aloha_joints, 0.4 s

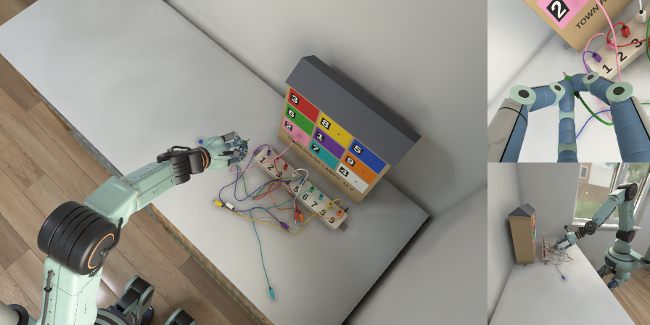R joints -6 16 112 -123 24 -63, 618 -10 152, 80 -24 -56, -60 -19 -78, 1, tips 0 -3 144, 11 4 146, -10 3 146. Torso joints 166. Base. Camera 191 -310 1284, 32 21 -92, 58 -81 1
[-0.113, 0.278, 1.958, -2.152, 0.413, -1.095, 0.00, 0.000, -0.003, 0.144, 0.011, 0.004, 0.146, -0.010, 0.003, 0.146, 0.166, 0.000, 0.000, 0.000]

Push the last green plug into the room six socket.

[-0.036, 0.148, 2.040, -2.172, 0.482, -1.312, 0.05, 0.000, 0.007, 0.137, -0.011, -0.006, 0.131, 0.013, -0.006, 0.131, 0.166, 0.000, 0.000, 0.000]
